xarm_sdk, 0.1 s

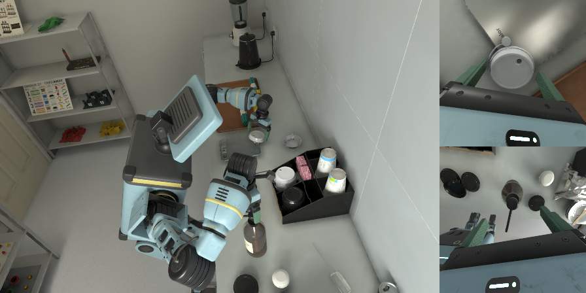R 377 -280 308, 0 -1 -100, 35 -94 1, 110. L 494 371 31, -26 -10 -96, -69 71 11, 106. Base. Camera 368 -860 1165, -6 72 -69, 99 -7 -15
right.set_servo_cartesian([376.7, -280.2, 308.4, 179.5, 0.2, 20.4])
right.set_gripper_position(847)
left.set_servo_cartesian([493.9, 371.3, 30.7, 173.3, -14.5, -134.3])
left.set_gripper_position(818)
base.move(0.0, 0.0, 0.0)

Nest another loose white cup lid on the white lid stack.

right.set_servo_cartesian([376.7, -280.1, 308.4, 179.5, 0.2, 20.4])
left.set_servo_cartesian([493.9, 371.3, 25.8, 173.4, -14.5, -134.3])
base.move(-0.1, 0.1, 0.0)
